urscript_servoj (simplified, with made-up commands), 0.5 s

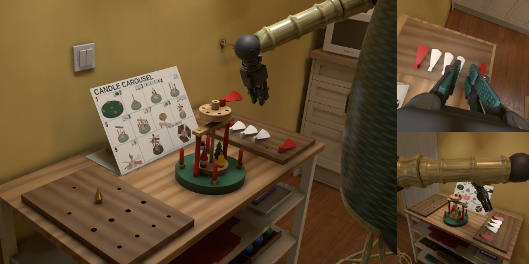R joints 120 77 36 115 67 90 -35, 547 -615 209, -14 -49 -86, -96 26 1, 20. Torso joints 824. Base. Camera 143 893 752, 36 -84 -41, -91 -41 6
servoj([2.0881, 1.3458, 0.6365, 1.9995, 1.1713, 1.5672, -0.6152])
rq_move(209)
set_torso([0.824])
set_base([0.000, 0.000, 0.0000])

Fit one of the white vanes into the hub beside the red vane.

servoj([1.9093, 1.2497, 0.5743, 1.9001, 1.1150, 1.3393, -0.5239])
set_base([0.000, 0.000, -0.0003])
